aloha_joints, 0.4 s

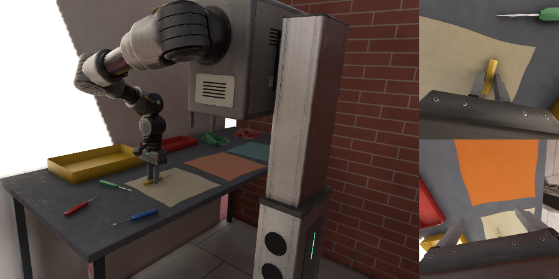R joints 101 32 -117 123 -67 -4 89, 428 -222 183, 0 0 -100, -100 0 0, 110. L joints 76 4 -115 92 -65 -15 87, 425 51 17, 0 0 -100, 100 -1 0, 21. Torso joints 804. Base. Camera -392 718 448, 62 -75 -25, -76 -64 4
[1.318, 0.076, -2.003, 1.611, -1.131, -0.266, 1.525, 0.19, 1.755, 0.554, -2.037, 2.154, -1.176, -0.069, 1.551, 1.00, 0.804, 0.000, 0.000, 0.000]

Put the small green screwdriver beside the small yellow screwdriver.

[1.333, 0.079, -1.993, 1.632, -1.146, -0.259, 1.542, 0.24, 1.755, 0.554, -2.037, 2.154, -1.175, -0.069, 1.551, 1.00, 0.804, 0.000, 0.000, 0.000]
